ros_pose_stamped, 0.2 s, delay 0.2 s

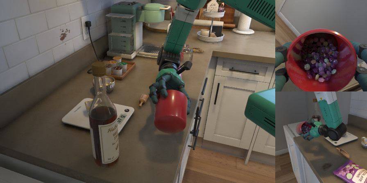R 271 343 1046, -86 46 -21, 22 71 67, 77, tips 19 -46 146, 18 46 147, -18 47 147, -18 -47 146. Camera -212 669 1419, 79 -36 -49, -41 -91 0
pose: {position: {x: 0.2709, y: 0.3432, z: 1.0458}, orientation: {x: 0.105, y: -0.769, z: -0.369, w: 0.511}}
gripper: {position: 0.0766}
thumb: {thumb_x: 0.0190, thumb_y: -0.0462, thumb_z: 0.1465}
index: {index_x: 0.0184, index_y: 0.0464, index_z: 0.1465}
middle: {middle_x: -0.0184, middle_y: 0.0472, middle_z: 0.1467}
ring: {ring_x: -0.0184, ring_y: -0.0473, ring_z: 0.1465}

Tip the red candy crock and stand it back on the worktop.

pose: {position: {x: 0.2691, y: 0.3433, z: 1.0452}, orientation: {x: 0.053, y: -0.809, z: -0.320, w: 0.490}}
gripper: {position: 0.0618}
thumb: {thumb_x: 0.0186, thumb_y: -0.0295, thumb_z: 0.1448}
index: {index_x: 0.0194, index_y: 0.0184, index_z: 0.1425}
middle: {middle_x: -0.0174, middle_y: 0.0212, middle_z: 0.1437}
ring: {ring_x: -0.0174, ring_y: -0.0203, ring_z: 0.1435}
